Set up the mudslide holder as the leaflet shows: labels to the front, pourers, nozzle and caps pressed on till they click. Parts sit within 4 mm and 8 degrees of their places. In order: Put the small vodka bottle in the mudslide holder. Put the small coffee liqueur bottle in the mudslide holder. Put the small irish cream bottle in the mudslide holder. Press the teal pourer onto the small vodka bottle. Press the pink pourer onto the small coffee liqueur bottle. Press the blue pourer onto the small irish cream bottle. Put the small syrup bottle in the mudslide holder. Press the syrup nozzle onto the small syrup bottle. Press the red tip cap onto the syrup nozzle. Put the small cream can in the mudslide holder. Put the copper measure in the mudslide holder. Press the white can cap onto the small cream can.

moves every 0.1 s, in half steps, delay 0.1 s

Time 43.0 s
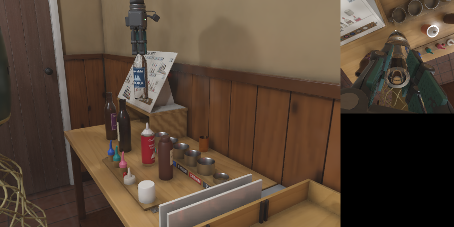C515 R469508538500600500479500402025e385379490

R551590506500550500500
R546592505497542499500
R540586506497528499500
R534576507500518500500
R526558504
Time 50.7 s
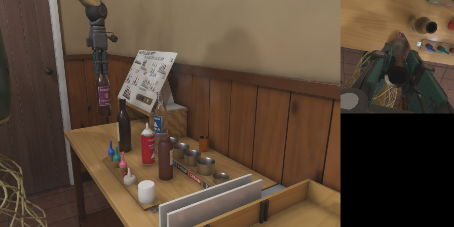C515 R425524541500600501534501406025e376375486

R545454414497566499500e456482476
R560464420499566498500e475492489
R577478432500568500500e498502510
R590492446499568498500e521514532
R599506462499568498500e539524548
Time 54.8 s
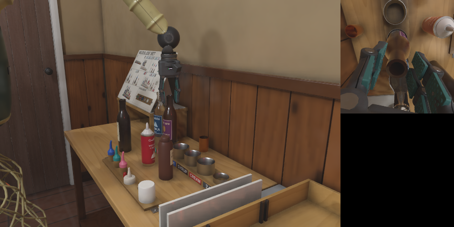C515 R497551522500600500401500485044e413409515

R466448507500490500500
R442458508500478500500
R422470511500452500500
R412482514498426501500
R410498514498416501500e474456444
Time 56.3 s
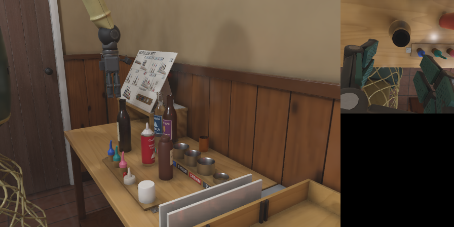C515 R438549532500600500526500403070e395386494

hold
hold
hold
R517514503
R534528507
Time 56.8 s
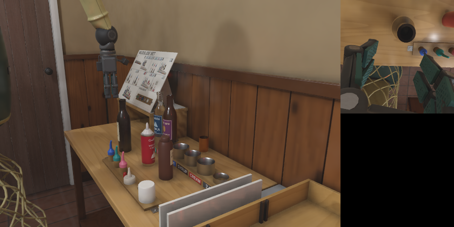C515 R437549532500600500527500404070e393385495

R546542510
R547552512500500500474
R531550506
R512540503500500500500
R503522501
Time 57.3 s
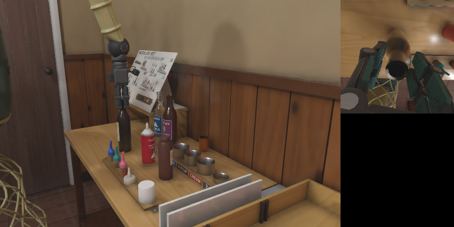C515 R447561535500600500527500404043e406395500

R500508500502500499460
R498502501500500500460
R498502501500500500468
hold
hold
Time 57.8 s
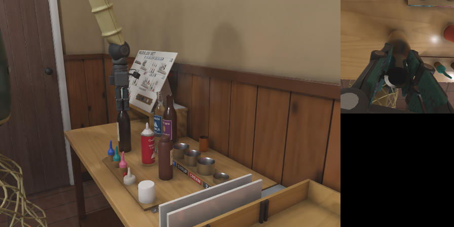C515 R447563535500600500527500404024e408397501

hold
R501480497
R505454496500498500500
R515426493499494498500
R527406486499490498500e470456433
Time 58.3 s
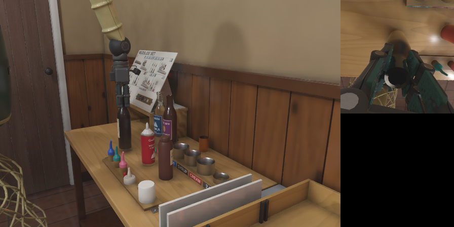C515 R448557534499600500528500404024e406395498

R539398480502482499500e478460413
R549402473502474499500e485468408
R556408468502470499500e491478407
R559412465502468499500e496486409
R564418458501468497500e503494409
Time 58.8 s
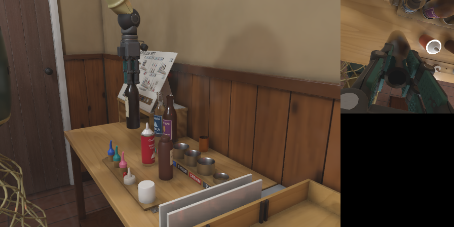C515 R460532527499600500548500412025e400385477

R568430447501468497500
R570446437502468499500
R574460431502468499500
R579476431502470499500
R579490438500470500500
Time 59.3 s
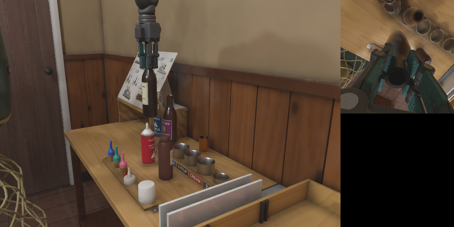C515 R480517511499600500573500431025e404387453

R579510456499472498500
R574528475501474497500
R572550494502474499500
R565566508500474500500
R551578512499478498500e566564514
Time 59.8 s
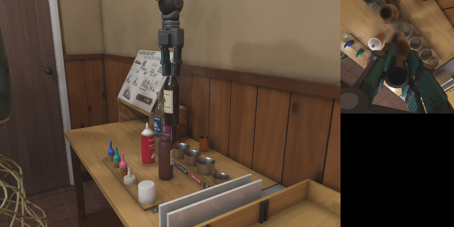C515 R501525503499600500588501453025e419400443

R534578511499486498500
R517562508
R504542505500498500500
R498518505500498500500
R496502506
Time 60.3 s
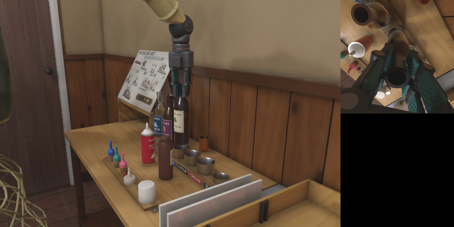C515 R508543504500600500592500461025e431412447

hold
hold
hold
R499494498
hold
R497492499
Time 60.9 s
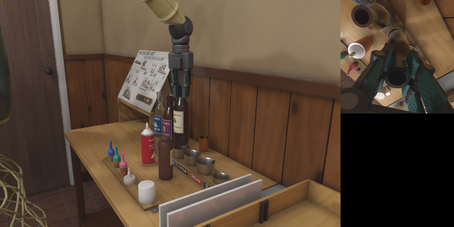C515 R508543505500600500592500462025e432413447

hold
R497494499
hold
hold
R498508505
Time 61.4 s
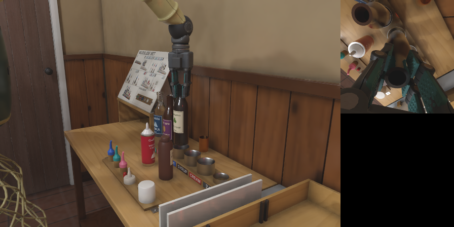C515 R508543504500600500592500462025e431413447

R497524508
R496538506
R496540502
R498534501
R498528501
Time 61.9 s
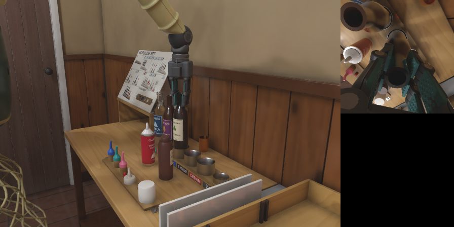C515 R508553505500600500592500462025e435416449

R498518501
R498510501
R498504501
hold
hold
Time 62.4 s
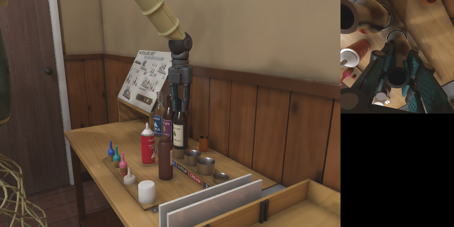C515 R508557505500600500592500462025e437419451

hold
R498498501
R498498501500500500519
hold
hold
hold
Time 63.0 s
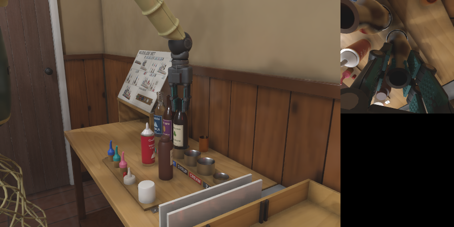C515 R508557505500600500592500461037e437419451

R499498498
R493494484
R483488468500500500504
R476484456e481482458
R468486449
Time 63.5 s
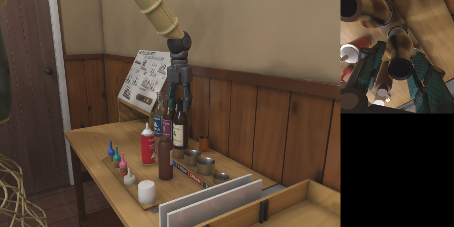C515 R506556502500600500592500462048e435417448

R450496448500494500500
R434506455500488500500
R419516462498482501500
R413526472498474501500
R412534485500470500500e486490480
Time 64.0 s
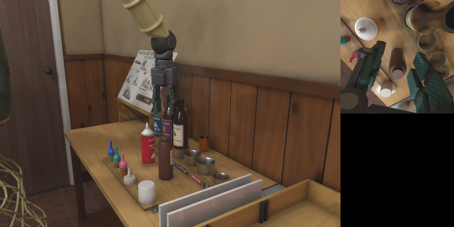C515 R491556489500600500595500469048e427410437

R412540496500470500500
R414546504499470503500
R415550510499470503500
R417552511498468501500
R422554511500470500500
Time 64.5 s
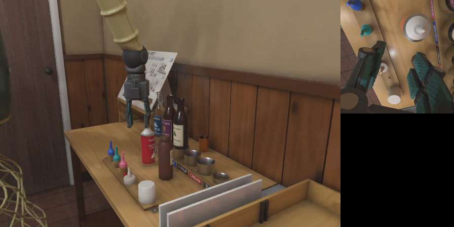C515 R467568487500600500600500498048e426408438

R431550512500478500500
R439546510501484502500
R453534508501490502500
R468522506500496500500e506504548
R482510504e503502525
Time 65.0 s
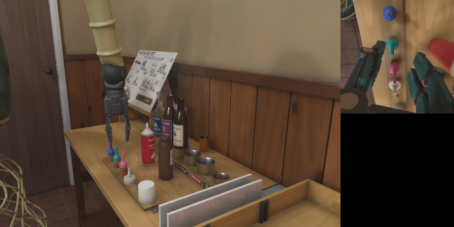C515 R449581489500600500598500518048e429409457

Re501502506
hold
hold
R500500500
hold
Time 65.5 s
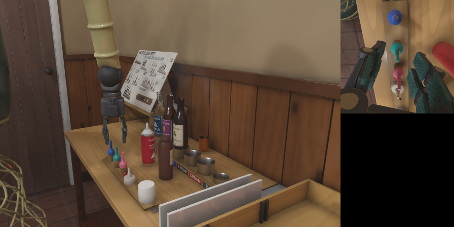C515 R447582490500600500598500518048e429409461

R500502500
hold
hold
hold
R499518503
R499538503500500500492
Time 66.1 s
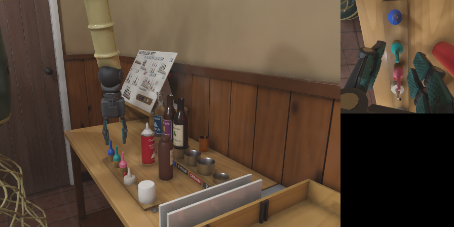C515 R447582490500600500598500518048e430409461

R499556503
R499562503
R498552501
R499536498
R500520500
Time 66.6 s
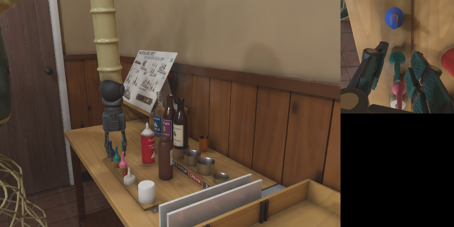C515 R447596490500600500598500518040e436420479

R500508500500500500460
R499502503
hold
hold
R499500498
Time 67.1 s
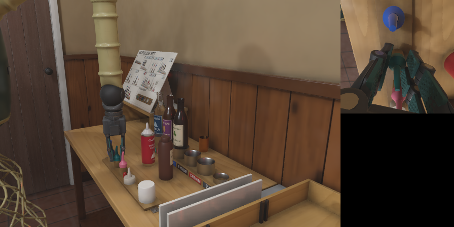C515 R447599490500600500598500518025e437422483

hold
hold
hold
hold
R500478500
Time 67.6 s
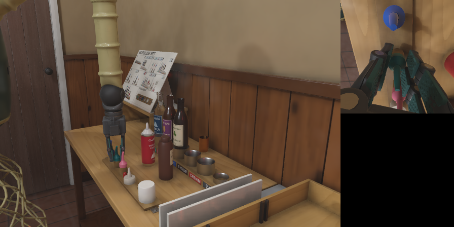C515 R447599490500600500598500518025e437422483

R500454500
R505430502
R515414509
R533408514
R548410518500502500500
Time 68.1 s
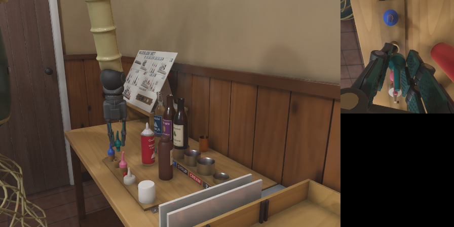C515 R449582491500600500598500518025e432412464

R559414524500504500500
R562418531
R558422542500504500500
R555422550500504500500e488494474
R551422558
